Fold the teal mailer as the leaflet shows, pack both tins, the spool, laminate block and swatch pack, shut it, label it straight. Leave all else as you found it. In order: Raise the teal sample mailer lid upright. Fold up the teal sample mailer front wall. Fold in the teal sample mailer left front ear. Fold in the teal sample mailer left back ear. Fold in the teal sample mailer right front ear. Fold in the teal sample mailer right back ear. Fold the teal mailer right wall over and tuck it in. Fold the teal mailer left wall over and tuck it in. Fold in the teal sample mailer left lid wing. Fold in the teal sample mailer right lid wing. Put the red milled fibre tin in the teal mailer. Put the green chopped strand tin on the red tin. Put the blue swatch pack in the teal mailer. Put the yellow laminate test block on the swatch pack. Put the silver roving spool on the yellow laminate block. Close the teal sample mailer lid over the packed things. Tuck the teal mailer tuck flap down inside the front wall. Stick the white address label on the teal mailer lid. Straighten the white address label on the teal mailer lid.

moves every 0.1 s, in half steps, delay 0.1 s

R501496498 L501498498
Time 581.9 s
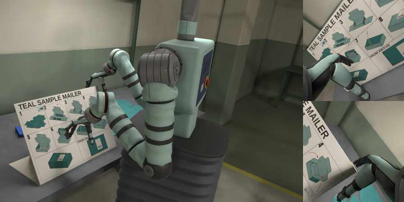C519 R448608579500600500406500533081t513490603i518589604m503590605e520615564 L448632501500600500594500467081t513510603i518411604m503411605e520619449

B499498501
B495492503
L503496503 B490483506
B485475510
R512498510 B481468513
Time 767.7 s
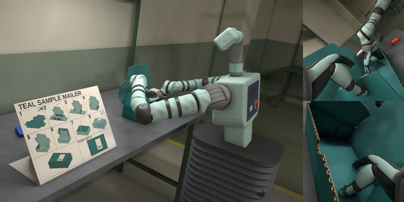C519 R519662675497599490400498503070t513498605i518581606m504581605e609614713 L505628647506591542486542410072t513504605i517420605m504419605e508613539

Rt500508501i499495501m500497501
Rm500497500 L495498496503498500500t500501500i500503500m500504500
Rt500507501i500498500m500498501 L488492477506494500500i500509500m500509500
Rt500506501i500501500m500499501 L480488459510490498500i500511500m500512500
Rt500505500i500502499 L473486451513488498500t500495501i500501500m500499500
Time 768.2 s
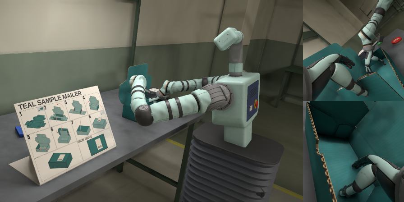C519 R519663675498599490400498502069t513497604i518576606m504580604e609614713 L503626642504589546490546412065t512505605i517428605m504427605e509613532

Rt500504500m500500501 L473486451511486499500t500492501i500497500m500496500
Ri500502499 L472490453510484501500t500488500i500501500m500499499
Rt500503501 L472494455511482499500t501489500i500504500
L471496457511480499500t501492500i500505500m500503500
L469498456510482501500t501492500i500506500m500504500e528510455
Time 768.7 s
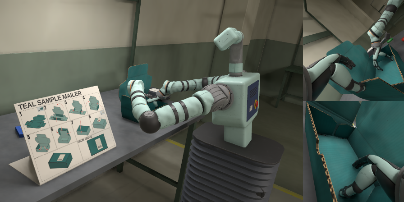C519 R519663675498599490400499502070t513497604i517579605m504580604e609614713 L495624629496583555504556417052t513492605i517430606m504427605e515613517

L469504456512484502500t500491499i500507499m500505500
Rt500502500i500501500 L469510456512486502500t500491498i500507499m500506499
L471514457510486501500t500502499i500498500m500502500
L469520456512486502500
L463540445517484504500
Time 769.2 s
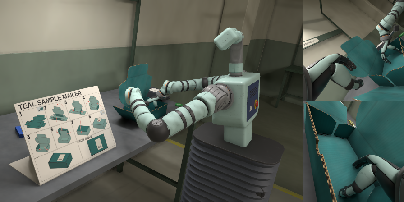C519 R519663675498599490400499502071t513496604i517580605m504580603e609614713 L486626616487576563514565425042t513487604i517433605m504432605e524618506

L461552444517484504500
L477536465510490503500
L494512492
L499500504500500500500
hold
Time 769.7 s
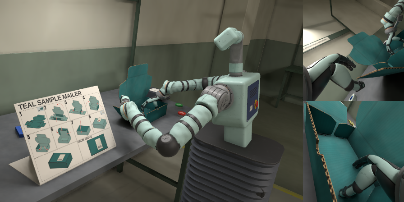C519 R519663675498599490400499502071t513496604i517580605m504580603e609614713 L480634608481570569518571432045t513489604i517432605m504432605e533629504

hold
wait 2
L502500501
hold
L502500504
hold
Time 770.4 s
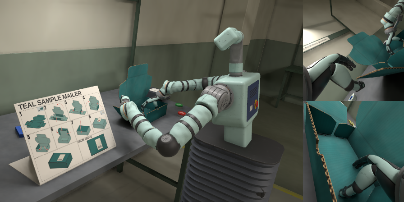C519 R519663675498599490400499502071t513496604i517580605m504580603e609614713 L480634608481570568518571432045t513489604i517432605m504432605e533629504

L500498503
hold
L498528493506500502500
L495570485515500504500
L504580501520500504500
L524566534520502504500
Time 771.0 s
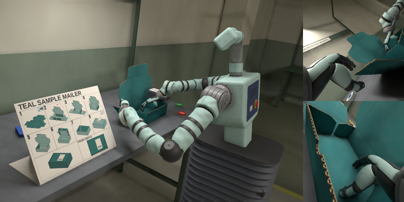C519 R519663675498599490400499502071t513496604i517580605m504580603e609614713 L480643606480565574517576438045t513489604i517432605m504432605e544644511

L539542562515506504500
L547518577513508503500
L545498577509514502500
L535482567506522502500
L526476556503528500500i501500500
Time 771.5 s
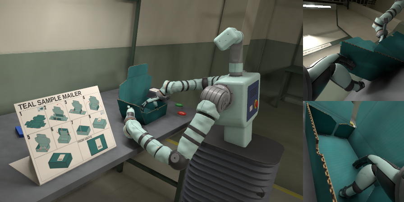C519 R519663675498599490400499502071t513497604i517580605m504580603e608614713 L491650624485554583508584447045t513489604i517432605m504432605e548654527

L520474548501530498500
L515480541498530499500
L512490539496530499500
L508496533493528502500
L507500532490526502500i501494500
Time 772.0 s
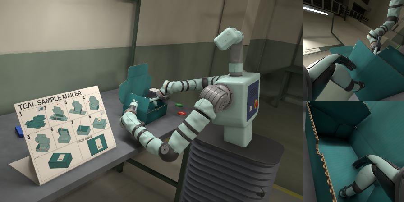C519 R519663675498600490400499502071t513496604i517580605m503580603e609614713 L496645635509554584494584447043t513489604i517436605m504432605e536650536

L506502524492518501500i501493501
hold
L500500506499502502500
L502500504
hold
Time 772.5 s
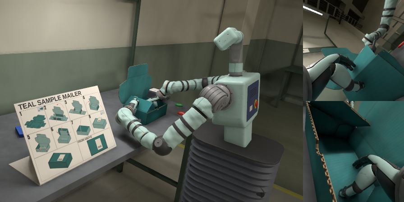C519 R519663675498599490400499502071t513496604i517580605m504580603e609614713 L497645639518557581487582445046t513489604i518429606m504432605e532647539

L500502503i501501500
L500500506494502500500
L501496508487508502500i500502500
L499494510483510504500i500502500
L498494512482510506500
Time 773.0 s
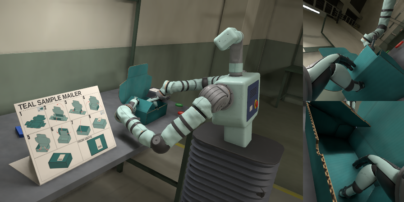C519 R519663675498599490400499502071t513496604i517580605m504580603e609614713 L497645640520562575483578440046t513490604i518431605m504432605e528644539

L498494514479512509500e458460506
L500494516476512513500i500501500
L498498514473512516500
L500502513473512519500
L501508511473510522500
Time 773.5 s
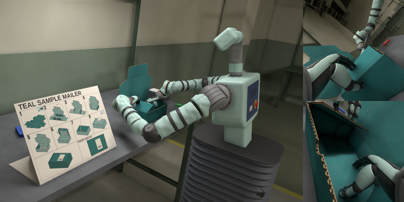C519 R519663675498599490400499502071t513496604i517580605m504580603e608614713 L497645642519580557466560428045t513490604i518432605m504432605e518633542

L501512511474508525500
L502514510477504527500i499501500
L504518508481502531500
L504520508483498533500
L502518510481496531500
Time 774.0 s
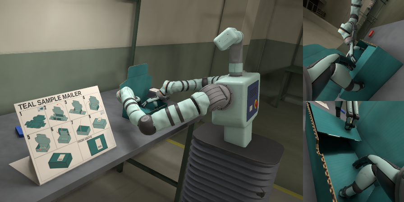C519 R519663675498599490400499502071t513496604i517580605m504580603e608614713 L497650644497592539451533419045t513490604i517432605m504432605e513626543

L504516508481496531500
L505518507481496531500
L503512505486498522500
hold
L500502500499500502500
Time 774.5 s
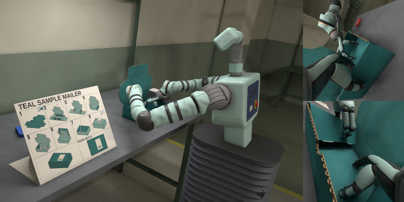C519 R519663675498599490400499502071t513497604i517580605m504580603e608614713 L497653645475593527449511415045t513490604i517432605m504432605e511623545

Li501502500
hold
Lt500499500i501501500m500501500
L500504500494500500500t500495500i501500500m500504500
L500510497487500500500
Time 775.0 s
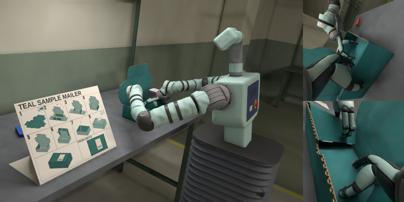C519 R519663675498599490400499502071t513497604i517580605m504580603e608614713 L497653644475593526449510415044t513489604i518431605m504433605e511623545

L498512496483500499500t500495500m500504500
L497512495483500499500t500494500i500506500m500501500
L497514495483500499500i500505500
L500514494483500499500t500495500i500506500m500502500
L500512494483500499500t500496499i500505500m500504500
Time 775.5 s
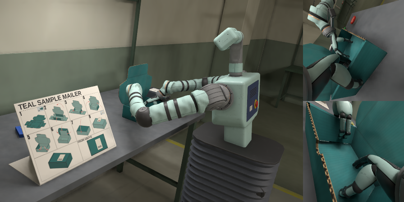C519 R519663675498599490400499502071t513497604i517580605m504580603e608614713 L496657642476596511449497414034t513481604i518434605m503435605e509619549

L497510495484500500500t500496499i500505499
Lt500496499i500505499m500504500
hold
R500498500500500500500 Li500504500
hold
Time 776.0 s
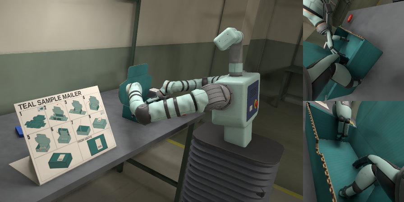C519 R519662675499600490400499503070t513498604i517580605m504580604e608614713 L496659641476597504449491415026t513477603i518438605m503439605e508618551

L500498500t500497500i500505500m500503500
Lt500495499
Lt500493499i500506499m500504499
R503502500 Lt500492498i500507499m500504499
R504510498 L501500496498500499500t501491498m500505499
R507518498498498496500 L501500493496500499500t501490498i499508499
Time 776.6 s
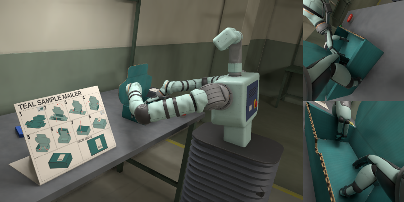C519 R519662675498599490400498503069t513498604i517580605m504580604e609614713 L496658641476597504449491415024t513476604i518440605m503440605e508618550

R508520499 Lt501489497i499509498m500506499
L500502497t501488497i500511498
R506520500 Lt501488496i500512497m501507498
Lt502487496
Lt502486496i500513497m501508498
Lt502485495
L498500496498500499500t502484494i500514496m500508497
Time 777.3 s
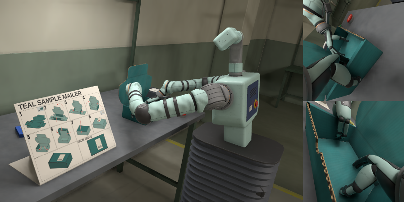C519 R519663675499599490400499502069t513500604i517580605m504582604e609614713 L496658641477597503449490415022t513475604i518440605m504441605e508617551

L498500496508500494500
L497500495518500489500t502482494i499515496m500509497
L498500493520500488500
L497498495520500488500t502481493i500516496m500509497
L498496496520500488500
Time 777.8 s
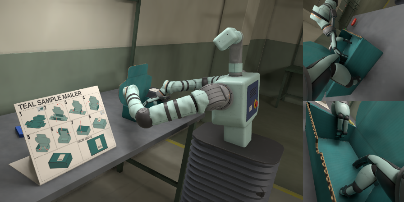C519 R519663675499599490400499502069t513500604i517580605m504582604e609614713 L496658640486598517449507415018t512472603i517441605m503441605e510622546

L498496496519500487500t503479491i500518494m501512496
L498496499518500489500
L500494500516500490500t503480492
L502492501511500493500t503483494i499512496m500508498
R506520500498500499500 Lt503482493m500506498
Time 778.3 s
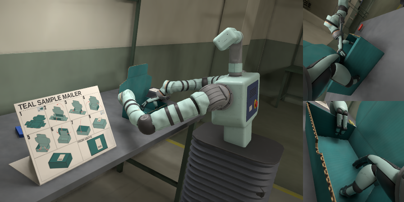C519 R519663675499599490400499502069t513499604i517580605m503581604e609614713 L495658640495595531450524417011t513470603i518447604m504447604e513626542

L503494503t504479491i499512496m500506498
Lt504477490m500507497
Lt504476489i499515495m500509497
L502492504t504476489
L503492505
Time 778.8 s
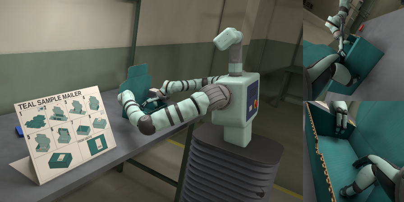C519 R519663675499599490400499502069t512499604i517580605m503581603e609614713 L495658640495595531450524417006t513469603i517451604m504450604e513626542

L503490505504500498500t504475488i500512495m500507497
R507520501 L503490505507500498500t504474488
L503490505508500496500
L503490505508500494500
hold
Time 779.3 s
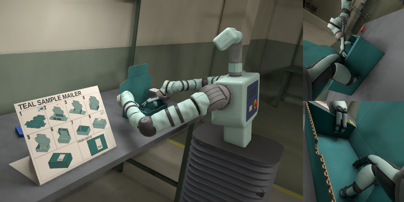C519 R519663675499599490400499502069t512498604i517580605m503581603e609614713 L495657640497593536451530418005t513469603i519452604m503451604e514628542

L503492505503500500500
hold
hold
L500496506498498509500t503476489i498510496
L499502504494496516500t503478490i498509497m501505498
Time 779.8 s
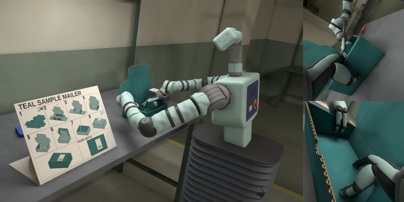C519 R519663675499599490400499502069t512498604i517580605m503581603e609614713 L495658640495593536451529418005t514469603i518452604m503451604e514628541

L502508504496496517500t503480491i499508497
L502512504497498516500t502482492
L502518504497498513500i500508497
L500522506498498509500t502484493
L500522506499500504500
